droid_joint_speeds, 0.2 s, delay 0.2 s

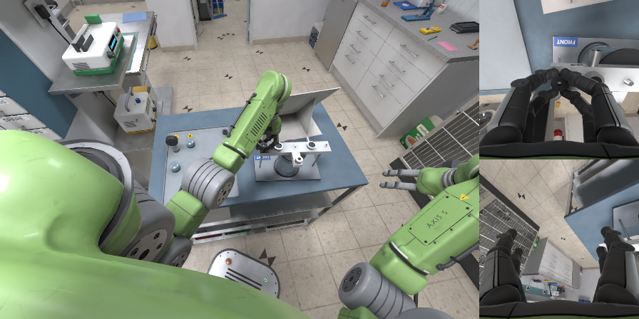R joints 20 -25 85 77 124 143 13, 493 -351 280, 41 -15 -90, 3 99 -15, 126, tips 18 -74 147, 18 74 147, -18 74 147, -18 -74 147. L joints -11 -3 89 26 123 145 -111, 532 112 196, 0 0 -100, 43 -90 0, 1, tips 19 9 146, 18 -8 146, -18 -8 145, -18 9 146. Torso joints 780. Base. Head 23 57. Camera 97 26 764, 50 21 -84, 39 -92 0

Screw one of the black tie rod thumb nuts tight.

[0.00, -0.02, 0.05, -0.04, 0.02, -0.02, 0.02, 0.00, 0.000, 0.000, 0.000, 0.000, 0.000, 0.000, 0.000, 0.000, 0.000, 0.000, 0.000, 0.000, 0.00, -0.01, 0.04, -0.04, 0.01, -0.02, -1.37, 0.98, 0.001, 0.006, 0.003, 0.000, -0.012, 0.003, 0.000, -0.006, 0.002, 0.000, 0.007, 0.002, -0.003, 0.000, 0.000, 0.00, 0.00, 0.00]
